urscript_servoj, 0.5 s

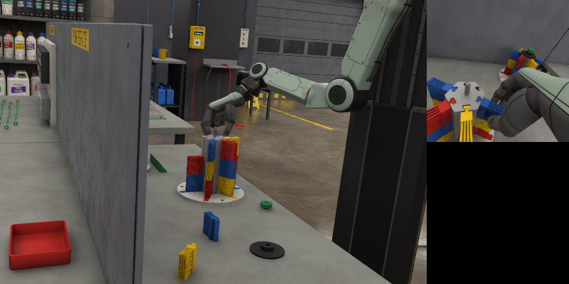R joints 104 10 90 35 -79 -34, 102 -511 181, 27 11 -96, 42 -91 1, 22, tips 20 35 148, 31 76 150, 8 77 150, -13 50 70. Torso joints 835. Base. Camera 1351 322 510, -81 -55 -23, -57 82 7
servoj([1.8148, 0.1665, 1.5715, 0.6117, -1.3721, -0.5929])
rq_move(206)
set_thumb([0.020, 0.035, 0.148])
set_index([0.031, 0.076, 0.150])
set_middle([0.008, 0.077, 0.150])
set_ring([-0.013, 0.050, 0.070])
set_torso([0.835])
set_base([0.000, 0.000, 0.0000])

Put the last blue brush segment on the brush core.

servoj([1.7668, 0.1580, 1.8028, 0.5829, -1.5475, -0.4796])
rq_move(182)
set_thumb([0.020, 0.030, 0.148])
set_index([0.031, 0.082, 0.150])
set_middle([0.008, 0.083, 0.150])
set_ring([-0.013, 0.048, 0.079])
set_base([0.000, 0.000, -0.0002])
